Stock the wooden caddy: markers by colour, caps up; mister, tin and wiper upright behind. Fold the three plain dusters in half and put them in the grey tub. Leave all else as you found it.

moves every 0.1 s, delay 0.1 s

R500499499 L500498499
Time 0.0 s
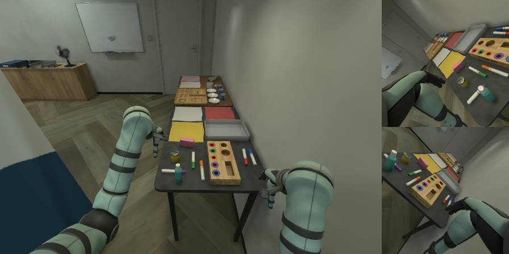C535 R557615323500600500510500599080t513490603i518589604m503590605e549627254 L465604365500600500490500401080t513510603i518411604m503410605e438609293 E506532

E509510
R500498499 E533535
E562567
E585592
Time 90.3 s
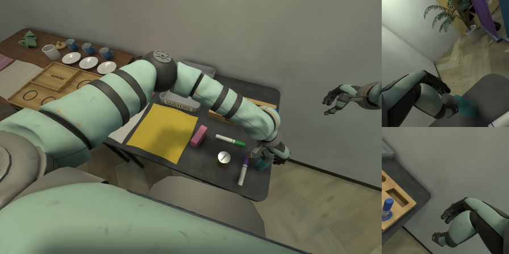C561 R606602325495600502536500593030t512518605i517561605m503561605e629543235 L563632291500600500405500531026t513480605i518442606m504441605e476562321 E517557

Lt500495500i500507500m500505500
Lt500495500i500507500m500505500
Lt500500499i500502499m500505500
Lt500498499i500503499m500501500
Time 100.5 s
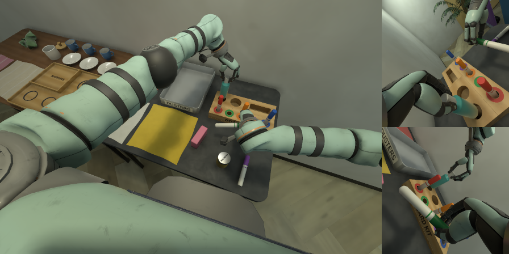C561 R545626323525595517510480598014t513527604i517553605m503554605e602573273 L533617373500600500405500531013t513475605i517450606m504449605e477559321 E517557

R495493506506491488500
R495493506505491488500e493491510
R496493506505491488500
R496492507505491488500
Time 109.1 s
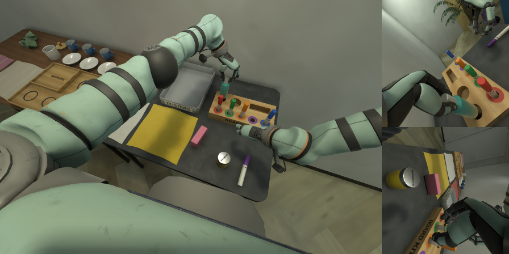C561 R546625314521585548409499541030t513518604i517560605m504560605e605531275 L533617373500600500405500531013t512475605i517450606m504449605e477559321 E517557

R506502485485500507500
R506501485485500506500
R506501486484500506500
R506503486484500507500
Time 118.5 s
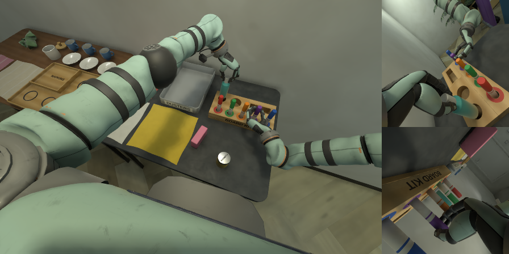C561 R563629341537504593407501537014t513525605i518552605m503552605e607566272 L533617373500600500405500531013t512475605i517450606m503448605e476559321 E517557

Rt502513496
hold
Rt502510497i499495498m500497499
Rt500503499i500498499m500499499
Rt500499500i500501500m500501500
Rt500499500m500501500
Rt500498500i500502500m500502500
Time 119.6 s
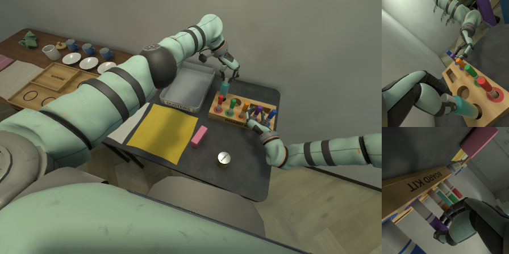C561 R563630341537504593407501537020t512522605i518555605m503555605e607566272 L533617373500600500405500531013t512475605i517450606m503448605e476559321 E517557

hold
hold
hold
hold
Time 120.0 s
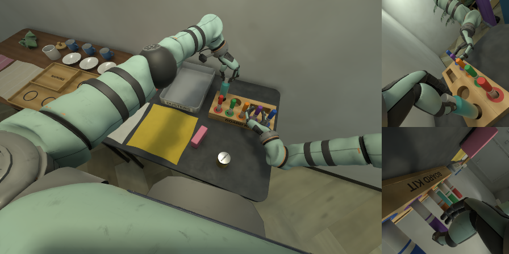C561 R563630341537504593407501537028t513519605i518559605m503560605e607566272 L533617373500600500405500531013t512475605i517450606m503448605e476559321 E517557

R498494495t500498500i500503500m500503500 L498498498500498500500e488504504
R495489489t500492500i500508500m500508500 L498498498500495500500e475507509
R493485485t500487500i500513500m500513500 L497498497500493499500t504482495e473506509
R491482481500500500500t500483500i500516500m500516500 L497499497500491499500
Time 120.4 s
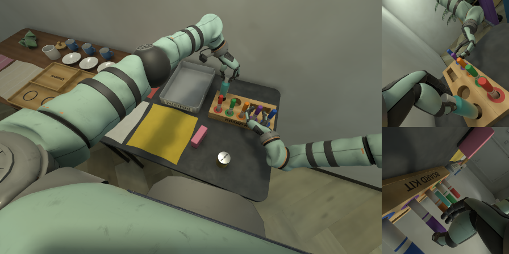C561 R562628339537505593407501537033t513517605i518562605m503563605e607564271 L533617373499600500404499528013t512475605i517450606m503448605e470560324 E517557

R488483477496501502500i500512500e506489497 L498500496500490499500
R486485476492502505500e506488498 L499499497500491499500
R487490481489502506500e504489499 L499499498500491499500
R488496486487502507500 L499499499499490499500
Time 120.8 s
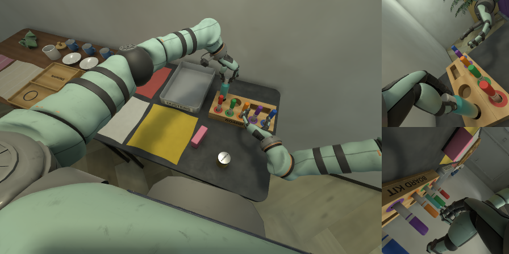C561 R557621330538512592408500539064t512501605i518578605m503578605e611560269 L533617373500600500401500514013t513475605i517450606m503449605e461562327 E517557

R488498488487502508500 L499499499499490499500t501482494
R488498489487502508500 L499499499500491499500
R488498488487502508500 L499499499500491500500
R488498488487503508500e498491504 L499499498500490500500
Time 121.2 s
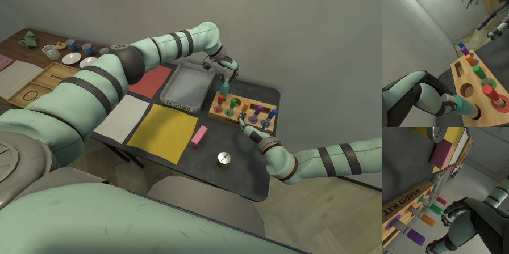C561 R553621324539532587409498541066t512500605i518578605m503578605e612557269 L533618373501600499400501501013t513475605i517450606m503449605e455562328 E517557

R488498488486503508500 L499499498500490499500
R488498488486502508500 L499499499500491499500
R488498489486502508500 L499500499500493500500
R489498489487502508500 L500499498500494500500
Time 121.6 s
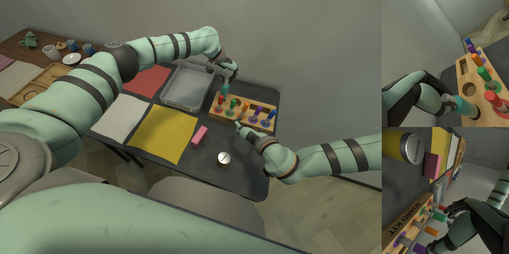C561 R547622318536556574411496546066t512500605i518578605m503578605e612553270 L533619373502600499401502484013t513475605i517450606m503449605e452561329 E517557

R489499489487503508500e497490505 L499498499500495500500
R489499489486503508500e496488506 L499498499500496500500
R488498489486502508500e497488504
R489498489486502508500e498490502
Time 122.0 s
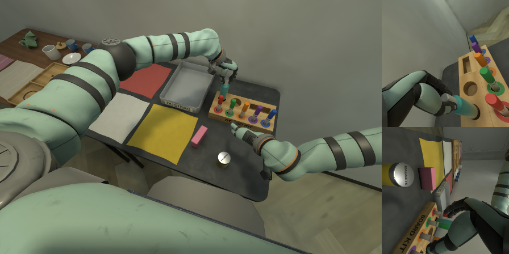C561 R542622313531574559414495550066t512500605i518578605m503578605e610549272 L533619373502600499403502476013t513475605i517450606m503449605e451560329 E517557

R489499489486502508500e497490503
R489499489487503508500e497490504
R489499489487503508500e498491503
R489499489486502509500e496490503 L499498499
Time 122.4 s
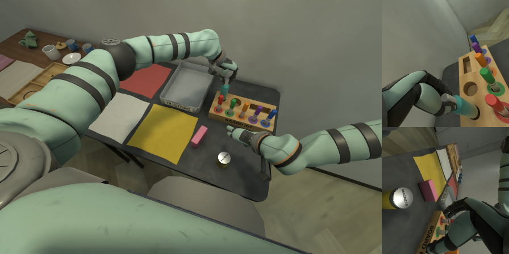C561 R538623309524587544416496554066t512500605i518578605m503578605e609545273 L533619373502600499403502476013t513475605i517450606m503449605e451560329 E517557

R489499489486502509500e497492502
R489500489486502508500e497495502
R490500489487502507500e497493503
R490500490488502507500
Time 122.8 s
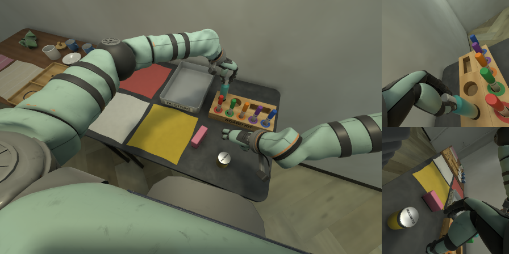C561 R532624303512597521419497558066t512500605i518578605m503578605e608542274 L533619373502600499403502476013t513475605i517450606m503449605e451560329 E517557

R490504490489502507500
R492510491490502506500
R494516493493501504500
R496520494496500503500
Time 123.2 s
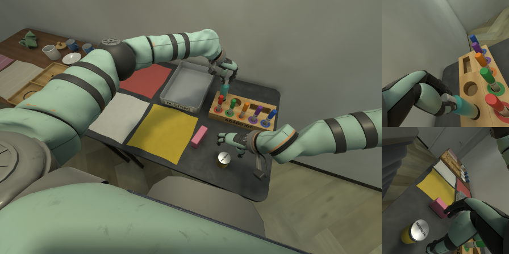C561 R528626299503600505421499561066t512500605i518578605m503578605e607542276 L533619373502600499403502476013t513475605i517450606m503449605e451560329 E517557

R498519496
R499517497
R499513497
R499509498
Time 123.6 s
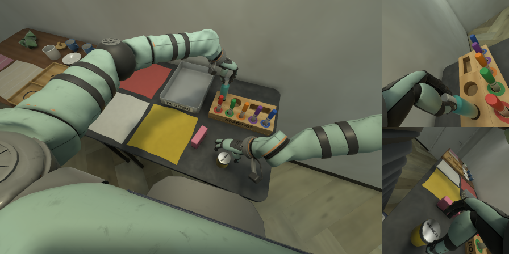C561 R527635297499600500421500561066t512500605i518578605m503578605e607551275 L533619373502600499403502476013t513475605i517450606m503449605e451560329 E517557

hold
hold
hold
R500502499 L499501499
